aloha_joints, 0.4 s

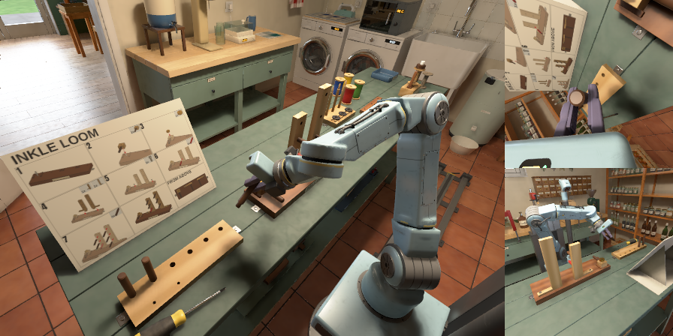R joints 47 33 117 117 -93 73 -54, 433 235 160, 66 24 -71, -54 -51 -67, 14. Torso joints 274. Camera 140 576 601, 51 -57 -65, -72 -70 5
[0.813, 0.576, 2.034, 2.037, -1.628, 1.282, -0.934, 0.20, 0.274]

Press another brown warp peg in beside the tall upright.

[1.152, 0.724, 2.311, 2.152, -1.610, 1.414, -0.663, 0.00, 0.274]
